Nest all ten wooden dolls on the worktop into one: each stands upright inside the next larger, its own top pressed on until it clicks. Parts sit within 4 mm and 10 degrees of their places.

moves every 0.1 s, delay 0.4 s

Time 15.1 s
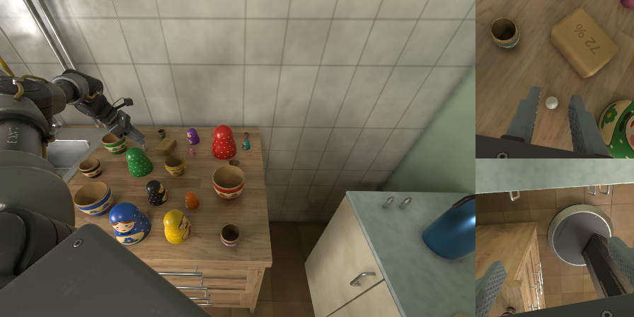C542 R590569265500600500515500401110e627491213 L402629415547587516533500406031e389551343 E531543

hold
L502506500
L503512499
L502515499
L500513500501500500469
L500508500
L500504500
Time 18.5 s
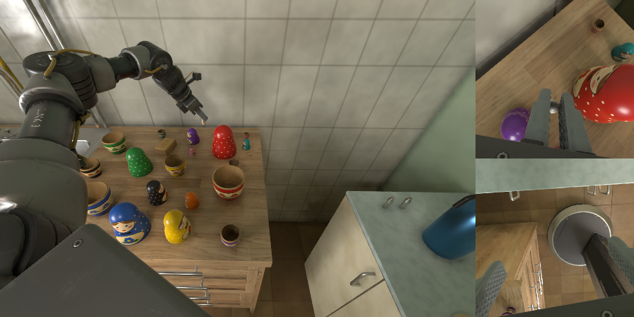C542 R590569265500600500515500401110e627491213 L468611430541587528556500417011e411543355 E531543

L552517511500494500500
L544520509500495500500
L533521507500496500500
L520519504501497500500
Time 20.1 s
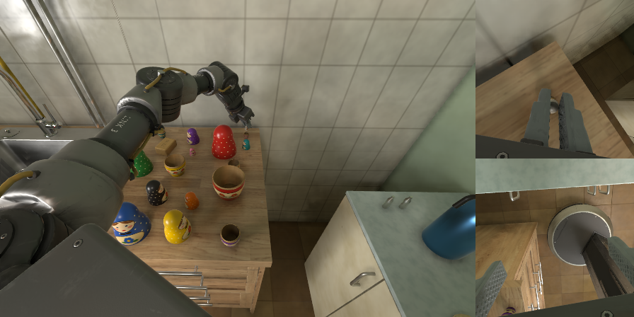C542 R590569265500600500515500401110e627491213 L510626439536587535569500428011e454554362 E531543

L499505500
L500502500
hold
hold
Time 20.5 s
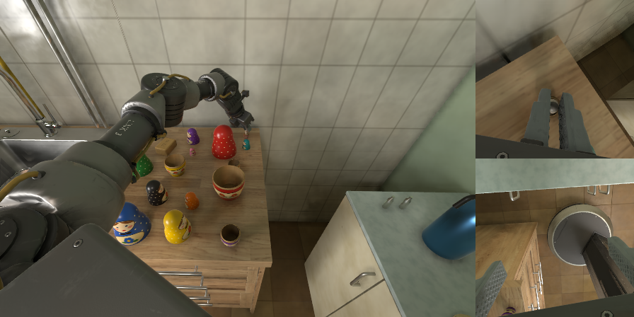C542 R590569265500600500515500401110e627491213 L510631439536587535569500428011e455557362 E531543

hold
L500491500500500500512
L499481499
L496465498500501500500
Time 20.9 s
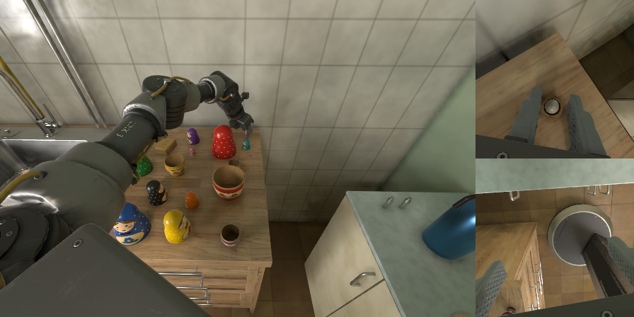C542 R590569265500600500515500401110e627491213 L510634439536587535569500428028e455558362 E531543

R500500499 L491455495500502500500
L483448491500505500500
L473452485500507500500
L463458481499509500500
L456467477499511500500
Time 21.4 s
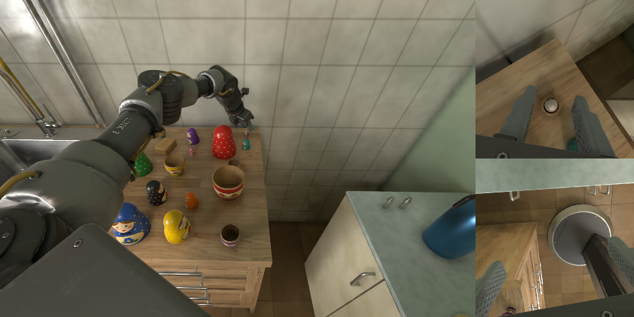C542 R590569265500600500515500401110e627491213 L510627439536587535569500428040e453554362 E531543

L451478474499513500500
L449487472499514500500
L447497471499515500500
L446506471499515500500
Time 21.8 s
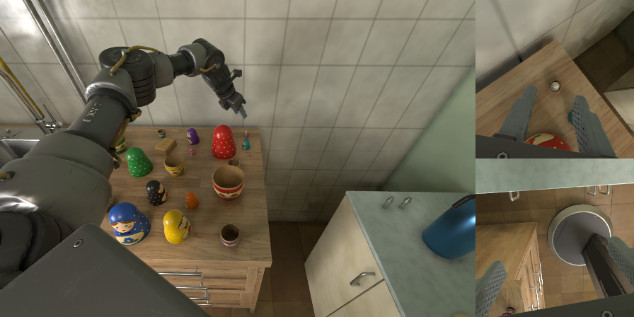C542 R590569265500600500515500401110e627491213 L500608434539586532563501422040e437542361 E531543

L447517472499514500500
L450525474500513500500
L456534477500512500500
L463540480499510500500
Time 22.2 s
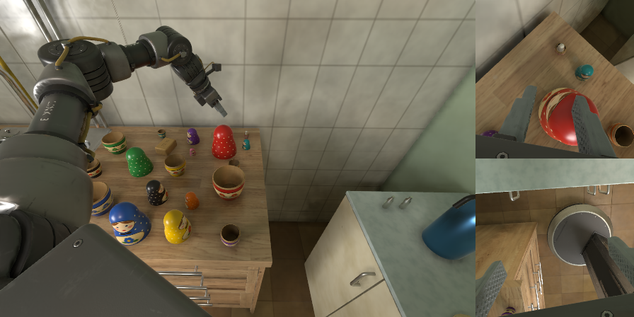C542 R590569265500600500515500401110e627491213 L481602424544587524548500412040e415539356 E531543

L473543485499508500500
L483541491500505500500e490513495
L492532496
L497521498
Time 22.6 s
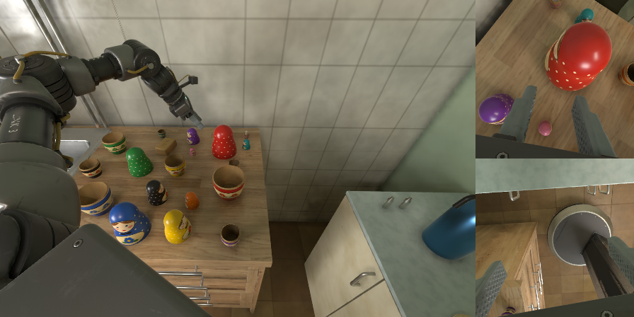C542 R590569265500600500515500401110e627491213 L462610413547586517532501405040e398544348 E531543

L499511499
L500503500500500500500
L500500500
hold
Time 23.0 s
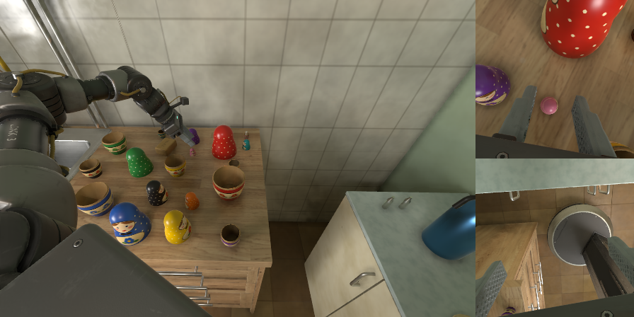C542 R590570265500600500515500401110e627491213 L454626409549586512524500403040e393550346 E531543

hold
L500508499
L500516499
L499520499
L500517500500500500460
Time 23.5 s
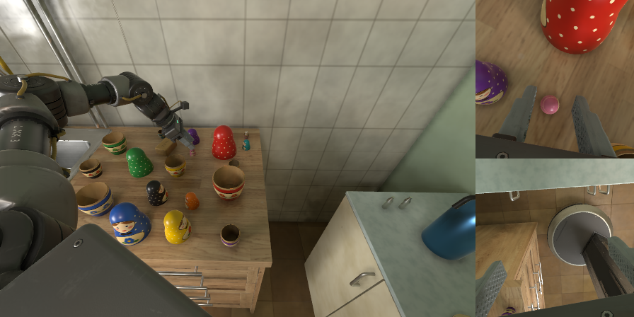C542 R590570265500600500515500401110e627491213 L454629409549587512524500403040e393551346 E531543

L500511500
hold
L500501500
hold
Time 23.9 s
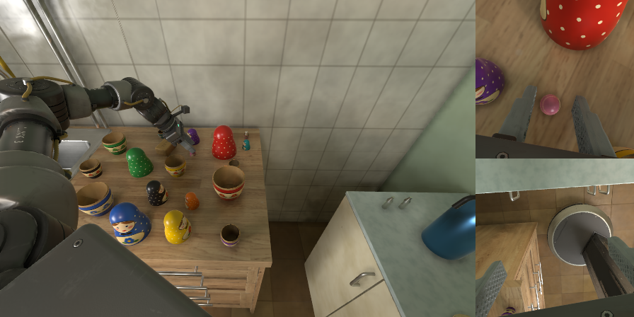C542 R590570265500600500515500401110e627491213 L454634409549587512524500403040e393553346 E531543

hold
hold
hold
hold
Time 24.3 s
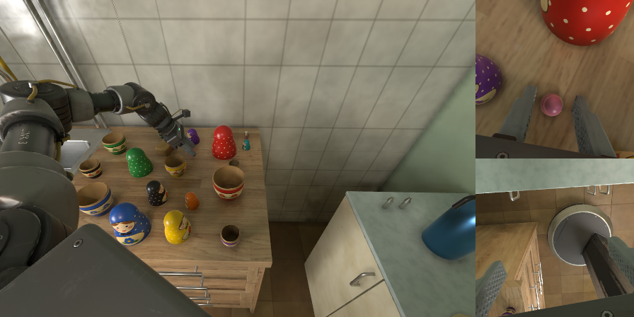C542 R590570265500600500515500401110e627491213 L454637409549587512524500403040e394554347 E531543

hold
L500492500
L501483500
L502469501
L504460501500499500500
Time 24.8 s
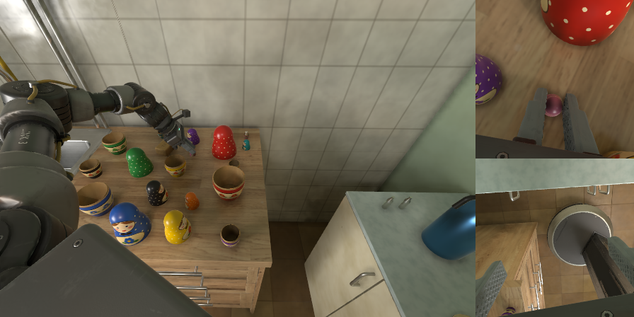C542 R590570265500600500515500401110e627491213 L454637409549587512524500403018e394554347 E531543

L510452505500497500500
L518450509500496500500
L527453514499494500500
L534459517499492501500e527478513
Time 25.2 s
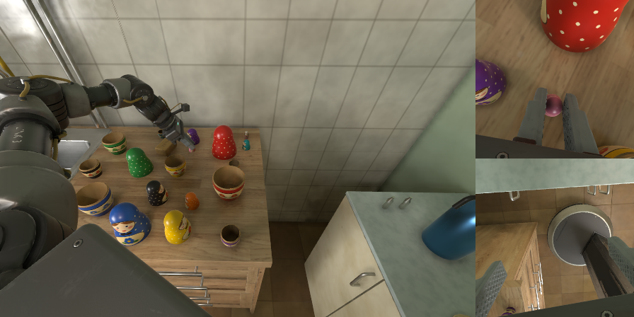C542 R590570265500600500515500401110e627491213 L454629409549586512525500403018e393552346 E531543

L540467521500489501500e533480515
L544474523501488500500e538483516
L547482525501487500500
L549489526500487500500
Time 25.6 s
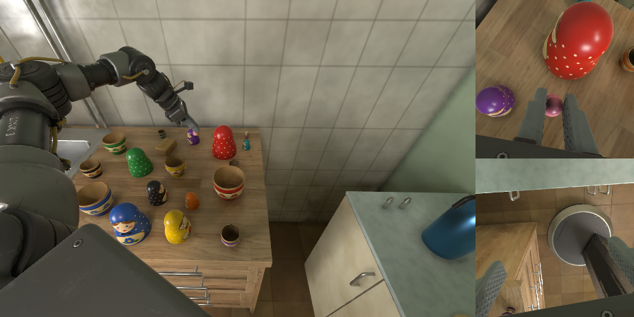C542 R590570265500600500515500401110e627491213 L461611413548586515531499405018e396545348 E531543

L549498526500487500500
L549506526500487500500
L547515525501487500500
L545522524501488500500
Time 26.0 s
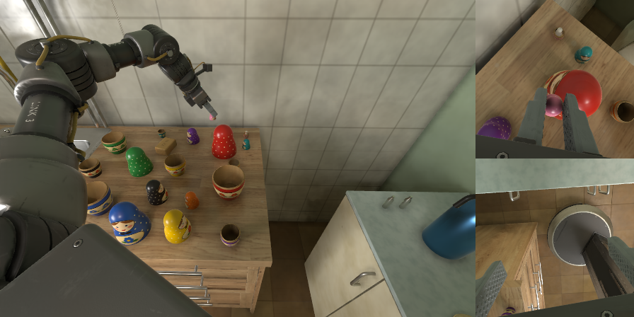C542 R590569265500600500515500401110e627490213 L479600422544587523546500411018e411537354 E531543

L539531521501490500500
L532539517501491500500
L521540512501493500500
L512537508
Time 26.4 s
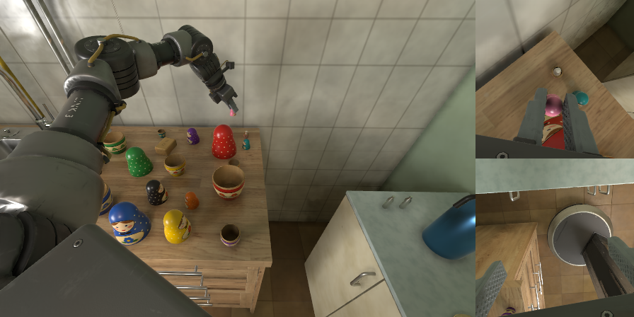C542 R590569265500600500515500401110e627490213 L498603432540587530561499421018e432538360 E531543

L504528504
L501520501
hold
L500504499500499500500
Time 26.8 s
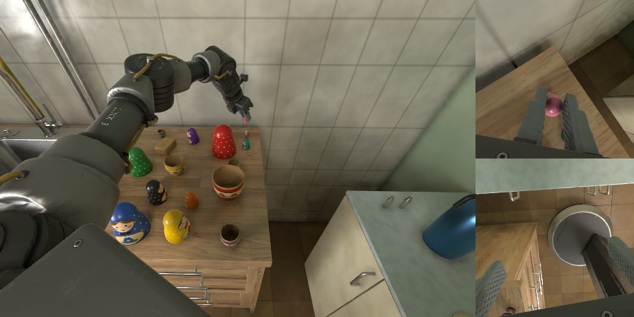C542 R590569265500600500515500401110e626490213 L509617438536587534569500428018e450547362 E531543

hold
hold
hold
hold
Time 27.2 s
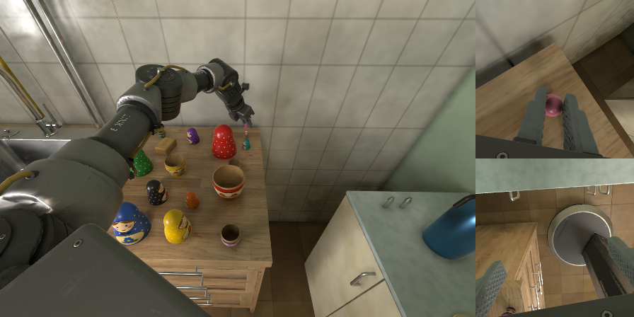C542 R590569265500600500515500401110e627490213 L510624439536587535569500428018e454552362 E531543

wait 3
L499504500
L499508501
L500512501
L501512501
L500512500
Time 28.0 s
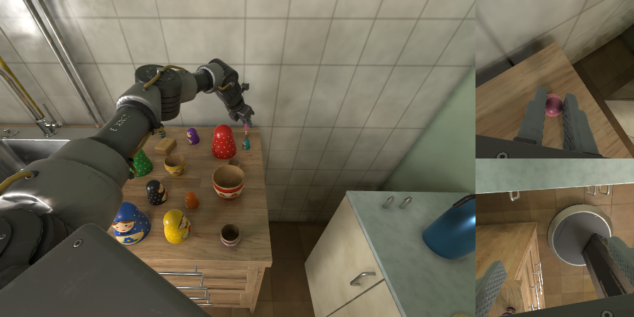C542 R590569265500600500515500401110e627490213 L510624439536587535570500428018e454552362 E531543

L499509500
hold
hold
L500500500
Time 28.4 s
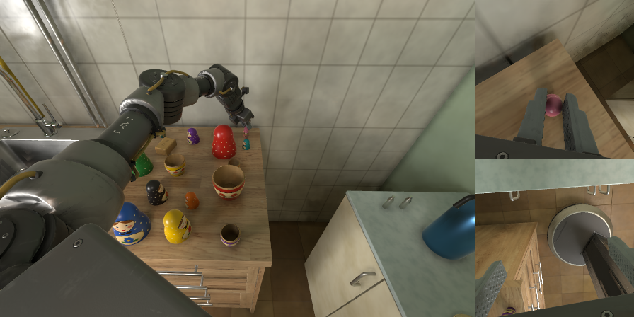C542 R590569265500600500515500401110e627490213 L510629439536587535570500428018e455555362 E531543

hold
hold
hold
L500492500
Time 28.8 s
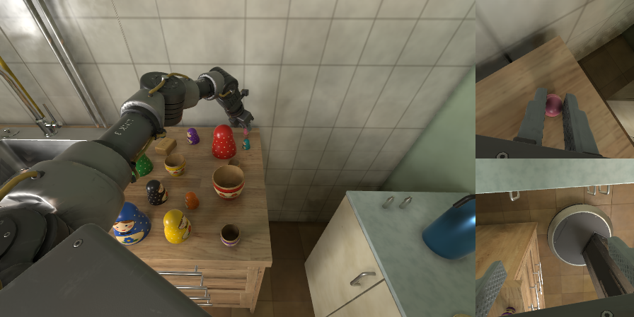C542 R590569265500600500515500401110e627490213 L510631439536587535570500428018e455556362 E531543

L498483500
L486472501500496500500
L472467500500492500500
L457468501500487500500
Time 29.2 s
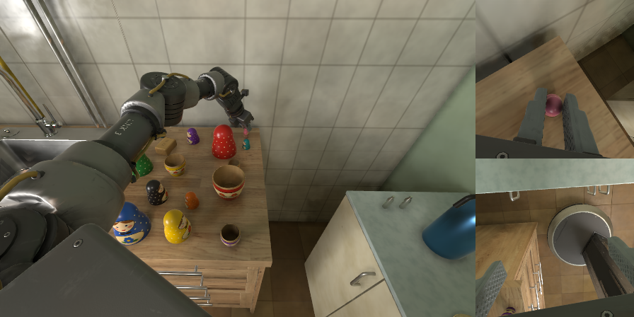C542 R590569265500600500515500401110e627490213 L510631439536587535570500428018e455556362 E531543

L447474501500484500500
L442480502500483500500
L440484502499482500500
L440488502499482500500
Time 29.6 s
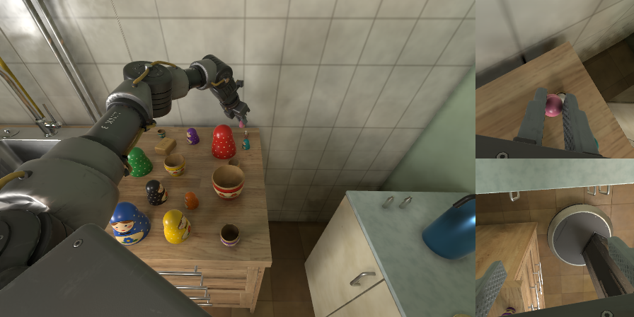C542 R590569265500600500515500401110e626490213 L505622440534587537573500432018e448551362 E531543

L439490502500481500500
L439493501500481500500
L439495501500481500500
L438497501500482500500e471495490
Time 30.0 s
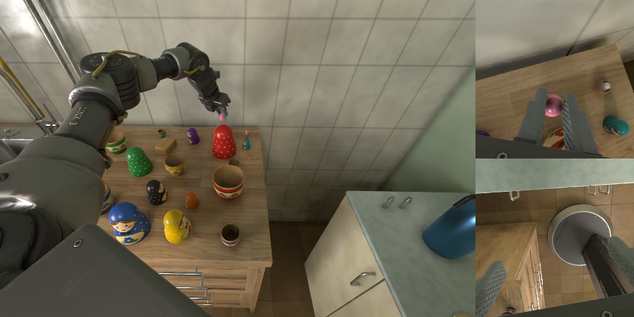C542 R590569265500600500515500401110e627491213 L483613440525587544587500450018e430545360 E531543

L438498501500482500500e474497491
L438500501500481501500
L438503500500481501500
L439507501500481500500
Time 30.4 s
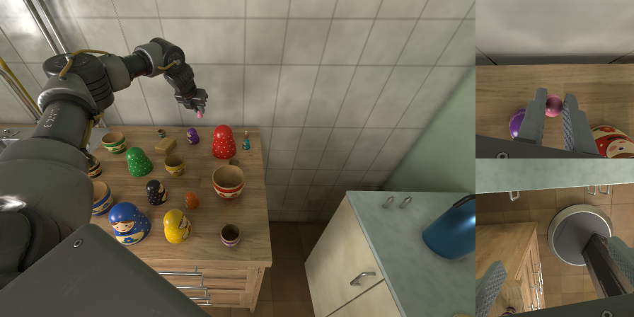C542 R590569265500600500515500401110e627491213 L456609441512586549597500477018e416545357 E531543

L441511500500482500500
L449515500500484500500
L459518500500488500500
L475518500500493500500
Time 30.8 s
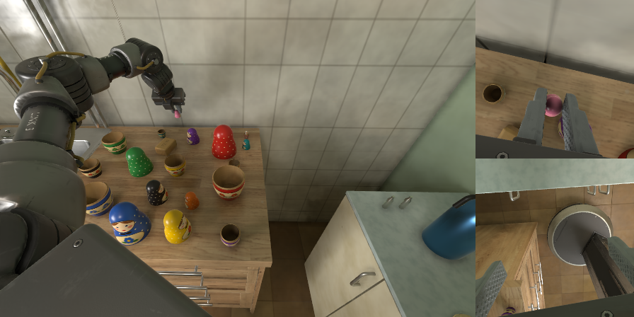C542 R590569265500600500515500401110e627491213 L432610441499586550600500502018e406545353 E531543

L487515500500496501500
L496509500
L500503500
hold
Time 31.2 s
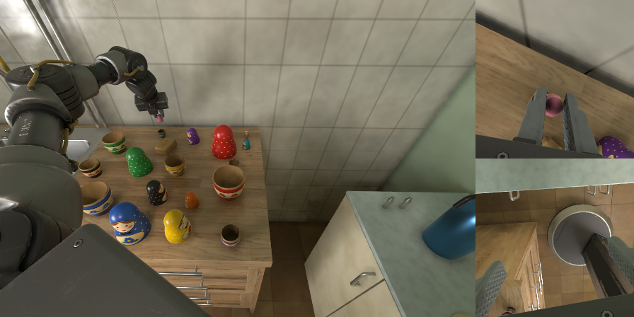C542 R590569265500600500515500401110e627491213 L413616441489587549598500522018e401548350 E531543

hold
hold
L509497500500502499500
L519494500500505499500
L535492500500510500500
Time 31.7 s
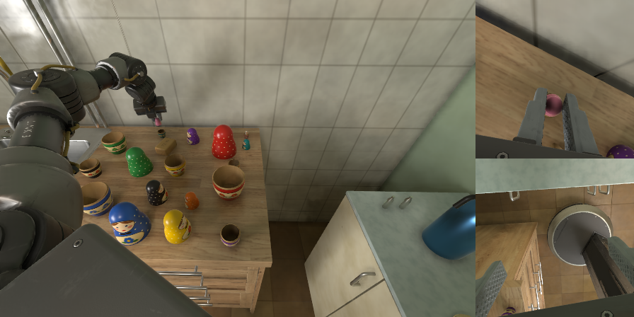C542 R590569265500600500515500401110e627491213 L411620441488587548597500524018e400550350 E531543

L548491499500513500500
L559492499500516500500
L563493499500517500500e521492510
L564495499500518500500
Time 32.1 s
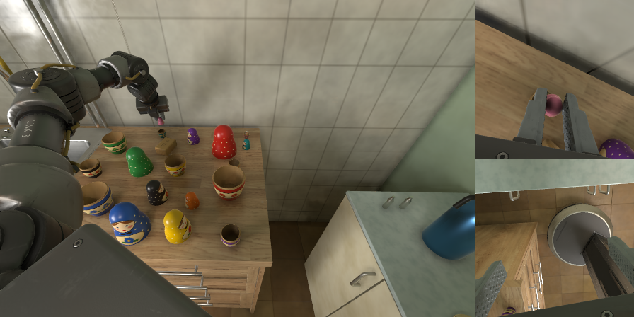C542 R590569265500600500515500401110e627491213 L416618441490587549598500520018e401549350 E531543

L564495499500518500500
L564496499500518499500
L564497498500518499500
L564498498500518500500
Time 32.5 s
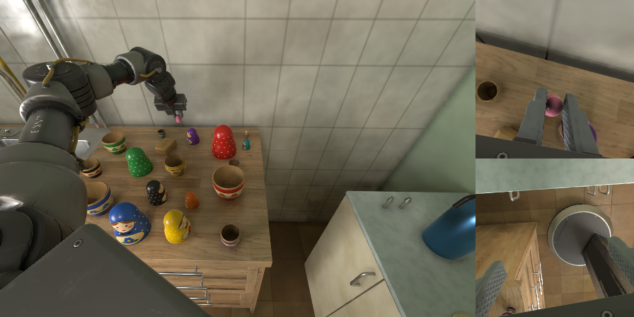C542 R590569265500600500515500401110e627491213 L438615441501587550600500499018e406548353 E531543

L564500498500518500500
L563501499500518500500
L563503498500518500500
L563506498500517500500
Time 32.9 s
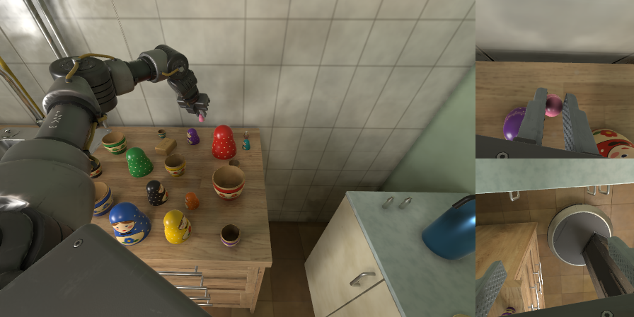C542 R590569265500600500515500401110e627491213 L463614440513587548597500474018e417546357 E531543

L561510498500517500500
L553514498501515500500
L543517499501512499500
L527518499500507499500
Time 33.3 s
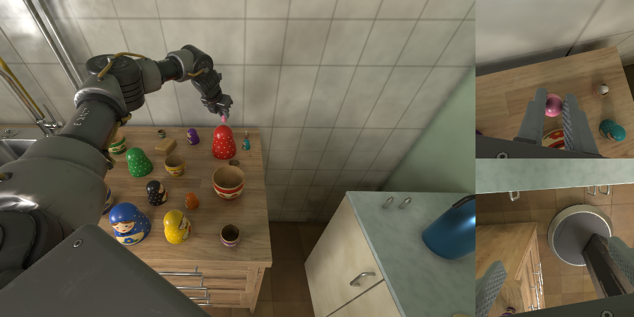C542 R590569265500600500515500401110e627491213 L485615440523587544589500454018e432546361 E531543

L513515500
L504509500500501500500
hold
L500500499
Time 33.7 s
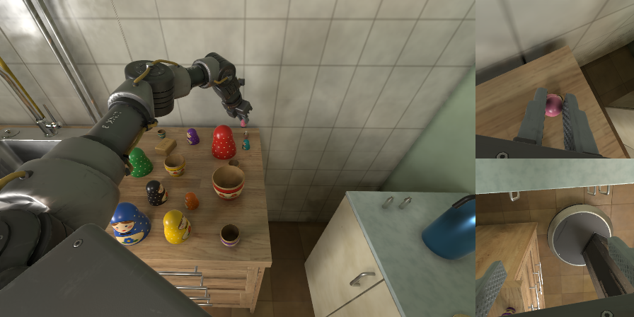C542 R590569265500600500515500401110e627491213 L508621439532587538577500436018e449550362 E531543

hold
hold
L499506499501500500500
L498512498
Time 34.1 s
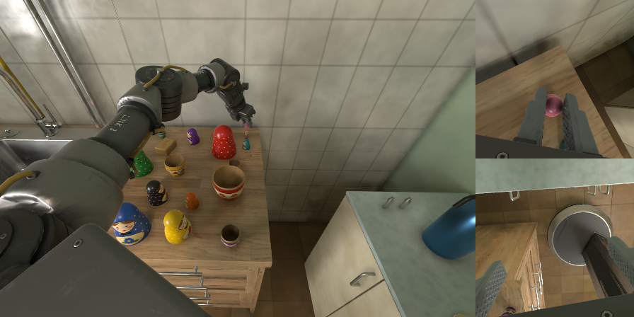C542 R590569265500600500515500401110e627491213 L510624439533587537576499435018e454553362 E531543

L498517498
L499516499500500500500
L500514500
L501512500
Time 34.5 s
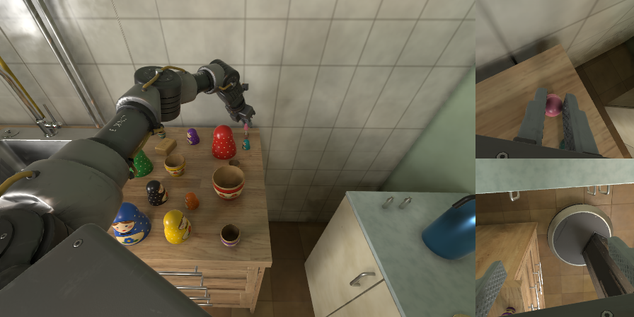C542 R590569265500600500515500401110e627491213 L510625439533586538576500435018e453553362 E531543

hold
L500503499
hold
hold
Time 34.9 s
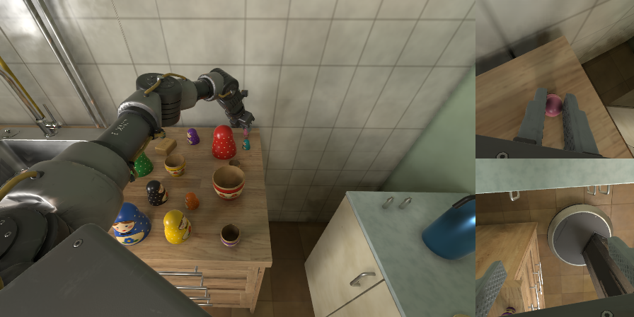C542 R590569265500600500515500401110e627491213 L510632439533586538576500435018e453557362 E531543

L500498499
L500494499
L500490500
L500489500
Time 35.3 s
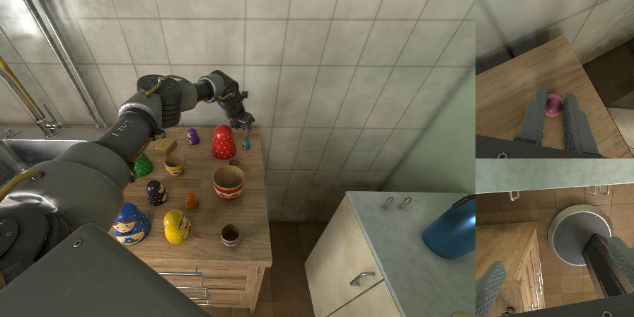C542 R590569265500600500515500401110e627491213 L510632439533586539576500435018e453558362 E531543

L500492500
hold
hold
hold
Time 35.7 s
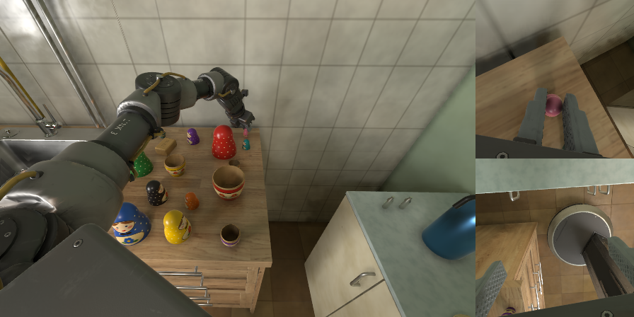C542 R590569265500600500515500401110e627491213 L510630438533586538576500435018e452556362 E531543

L497493500500499500500
L493485500500498500500
L480476500500495500500
L468473500500491500500
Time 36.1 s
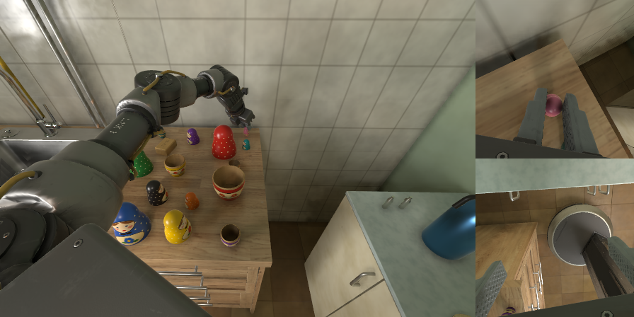C542 R590569265500600500515500401110e627491213 L510628439533586538576500435018e452555362 E531543

L453474501500487500500e459481498
L447479502499485500500e460484496
L442484502499484500500e460488495
L442486502500484500500
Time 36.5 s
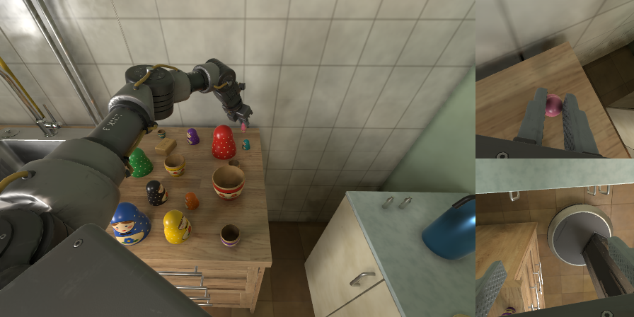C542 R590569265500600500515500401110e627491213 L505622439531586540579500438018e449552362 E531543

L441490501500484500500
L440491501500483500500
L440494501500483500500
L440496501500483500500
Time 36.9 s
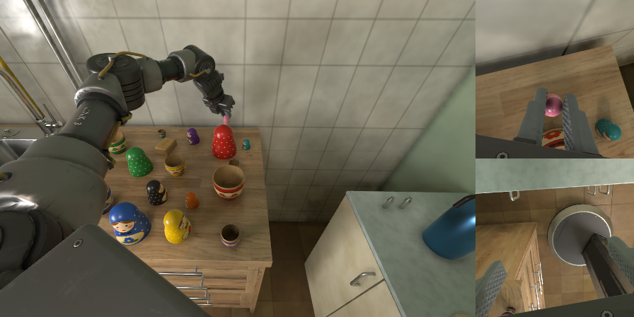C542 R590569265500600500515500401110e627491213 L484614439522586545589500455018e433546361 E531543

L439498501500483501500
L440499501500483501500
L440502501500483500500
L439504501500483500500
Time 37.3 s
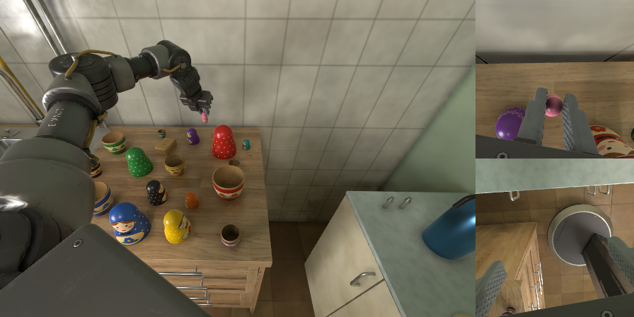C542 R590569265500600500515500401110e627491213 L461611440512586549597500477018e418545358 E531543

L440508500500483500500
L444511500500484500500
L452516500500486500500e488505494
L462518500500489501500
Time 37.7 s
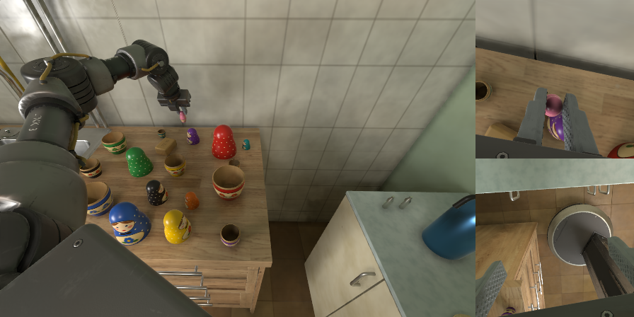C542 R590569265500600500515500401110e627491213 L437611440500586551600500500018e407545354 E531543

L477517500500493501500
L488515500
L496509500500499500500
hold
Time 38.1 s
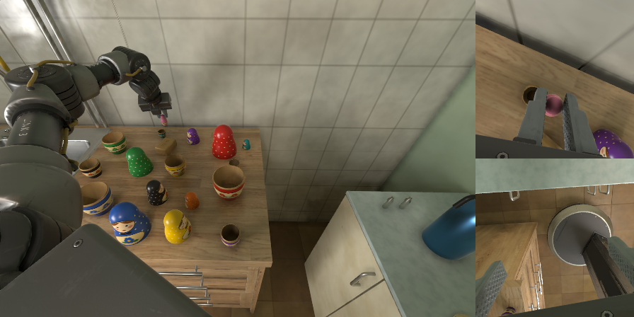C542 R590569265500600500515500401110e627491213 L417616440490586549598500520018e401548350 E531543

hold
hold
hold
hold
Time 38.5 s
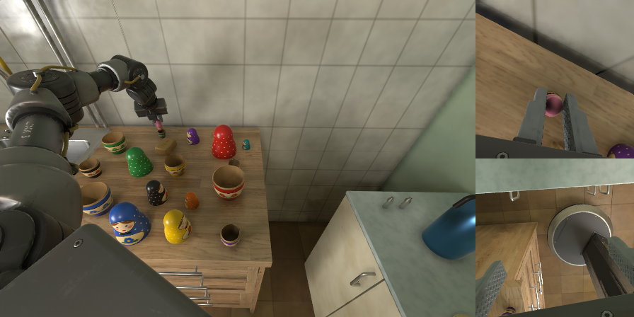C542 R590569265500600500515500401110e627491213 L412621440487586549597500524018e400550350 E531543

L501500500
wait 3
L500505501
L499511502
L498517501
L499520501
L499518500
L500513500500500499517
